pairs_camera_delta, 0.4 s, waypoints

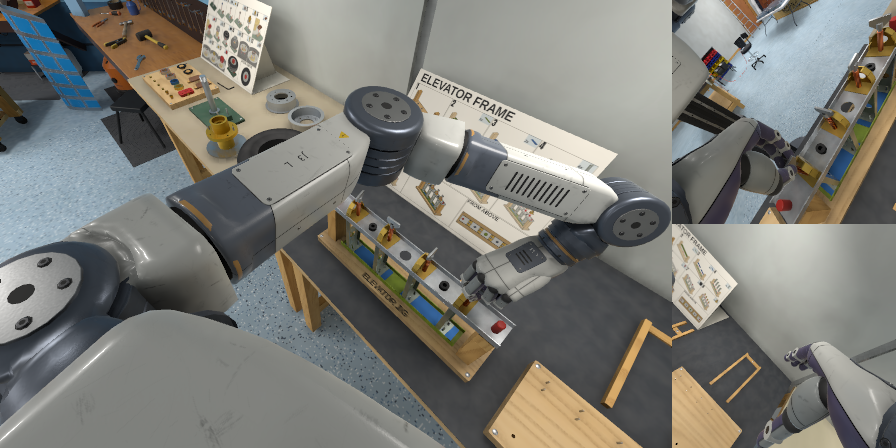R 580 134 84, 0 62 79, 56 -65 51, 96, tips 15 -12 123, 21 106 124, 4 106 125, -13 107 122, -28 104 102. L 252 114 518, 0 62 78, 97 -20 16, 4, tips 18 -39 124, 24 -61 125, 5 -55 123, -9 -41 57, -22 -42 51. Base. Camera 705, 0 -62 -79

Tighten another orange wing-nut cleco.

R: position x=+0 y=-1 z=+1 | L: position x=+0 y=-1 z=+2 rotation rx=+0.5 ry=+0.6 rz=+0.8 grip=+20 thumb thumb_x=-4 thumb_y=+11 thumb_z=+1 index index_x=+0 index_y=-5 index_z=+0 middle middle_x=+1 middle_y=-10 middle_z=+2 ring ring_x=-1 ring_y=+1 ring_z=+6 little little_x=+1 little_y=+3 little_z=+7 | base forward=+0 left=+0 turn_left=+0.0
